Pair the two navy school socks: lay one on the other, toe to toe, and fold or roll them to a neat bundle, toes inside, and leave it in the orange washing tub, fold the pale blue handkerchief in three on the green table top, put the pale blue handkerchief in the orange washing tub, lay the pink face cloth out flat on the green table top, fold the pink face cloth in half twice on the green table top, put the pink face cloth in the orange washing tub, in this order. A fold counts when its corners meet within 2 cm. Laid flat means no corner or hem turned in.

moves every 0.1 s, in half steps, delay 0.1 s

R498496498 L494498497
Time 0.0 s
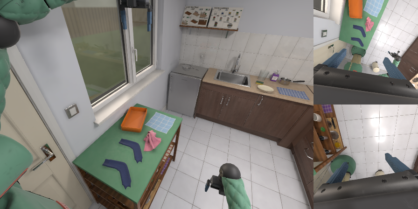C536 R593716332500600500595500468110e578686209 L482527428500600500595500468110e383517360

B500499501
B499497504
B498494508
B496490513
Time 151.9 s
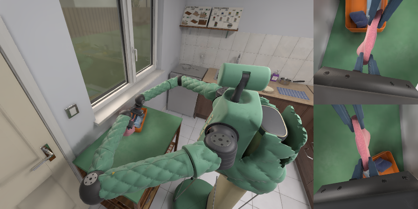C536 R458715481469592477410479537015e575656571 L449715460492593537593521469014e448650314

R523492613503492506500 L531494610503488508500e488512623
R523492615503492508500 L531494612503488508500e493510628
R523494613501492508500 L531492610503488506500e500510625
R521492613501490508500 L531492610503488506500
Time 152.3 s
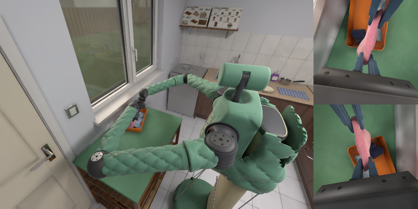C536 R463714505466591476408474531015e592653578 L456714483484591537594526477014e445651339

R521492611503490506500 L529492607503488508500
R519492610503492506500e545498511 L529492607503488508500
R516494606501492506500e537498508 L522494605503488508500
R492502604501492506500e510506501 L498502600503490506500
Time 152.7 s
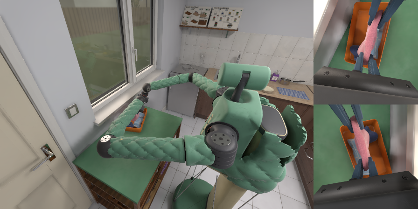C536 R467714530464590475408469524015e607651582 L462713508476590537594531486014e448652364

R463512589503494506500e475514493 L469510585503492506500
R432520558e435522483 L436520556502494504500
R417522528e414522477 L417524526
R423520508 L419520508
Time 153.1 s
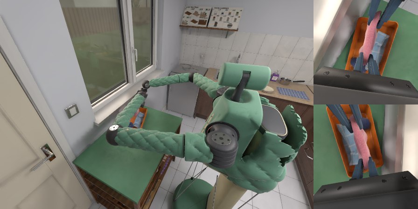C536 R460716549462588473408466519015e606653582 L457716527470588536593535492014e452654382

R437514504 L434514501502500500500
R468506501 L464504500
R492498499
R502494500500500502500
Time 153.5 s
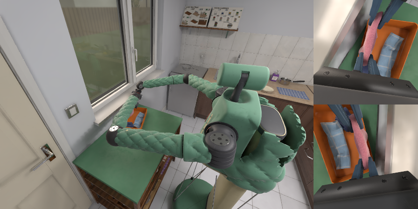C536 R447720552462589474408466520015e595655578 L444720529471588536594534492014e452656383

R502496498
hold
hold
hold
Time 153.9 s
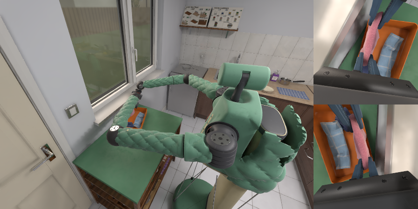C536 R447720552461588474408465520015e594655578 L444719529470588537593535492014e453656382

R498494496 L500498496
R498494496 L501496494
L501496494
R500496496
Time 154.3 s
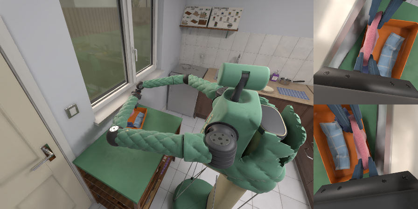C536 R446720551461588474408465519015e594655578 L443720528470588537593535492014e452656382

L500498496
hold
hold
hold
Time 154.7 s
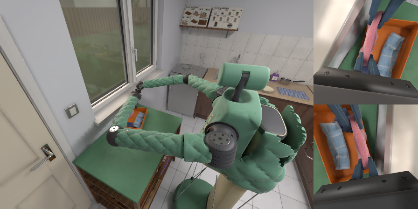C536 R446720551461588474408465519015e594655578 L443720528470588537593535492014e452656382

R502524496502500502500 L500524496502500504500e508516517
R503554494501502506500 L503554494501500506500e511528513
R511568493501502508500 L511568493501500506500
R523568494501502508500 L521568492501498508500
